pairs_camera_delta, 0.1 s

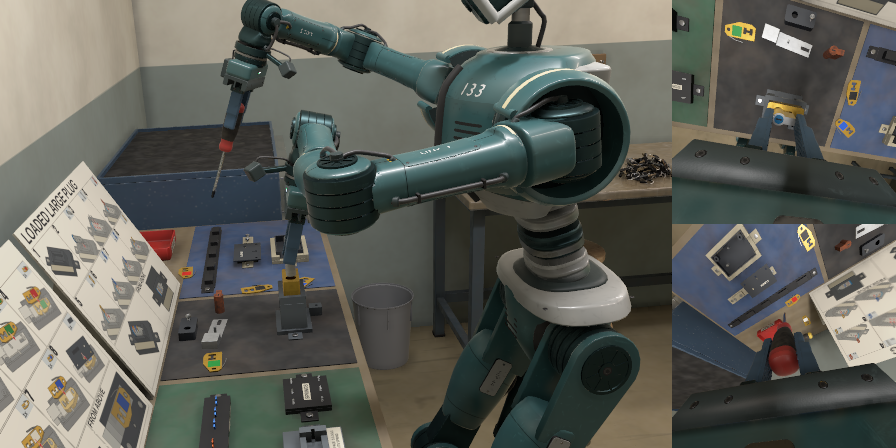R -201 -203 1426, -30 90 32, -21 27 -94, 29. L -77 48 1212, -20 94 29, -10 -31 95, 29. Base. Camera 554, -4 -95 -31

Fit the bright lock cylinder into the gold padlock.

R: position x=+0 y=+0 z=+0 grip=-29 | L: position x=+1 y=+1 z=+0 rotation rx=+0.0 ry=+0.1 rz=+0.0 grip=-29 | base forward=+0 left=+0 turn_left=+0.0
